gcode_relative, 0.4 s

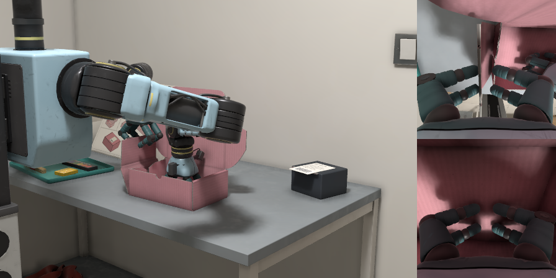R 475 -35 -3, 7 6 -100, 12 -99 -5, 17, tips 19 -17 109, 19 17 110, -19 16 108, -19 -17 109. L 471 134 118, 1 -1 -100, 12 -99 1, 17, tips 19 16 108, 19 -18 106, -19 -19 108, -19 14 107. Base. Camera -595 -1122 485, 72 67 -20, 68 -73 0

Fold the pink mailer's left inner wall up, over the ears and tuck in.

T1 G91 G1 X0.0 Y0.0 Z0.0 A0.0 B0.0 C0.0 S17.2
T1 M100 (ring) 0.0 0.1 1.1
T2 G91 G1 X-1.9 Y17.7 Z-2.6 A-6.9 B-0.9 C0.0 S40.1
T2 M100 (thumb) 0.0 6.6 3.0
T2 M100 (index) 0.0 -8.3 6.9
T2 M100 (middle) 0.0 -3.2 4.7
T2 M100 (ring) 0.0 7.7 3.4
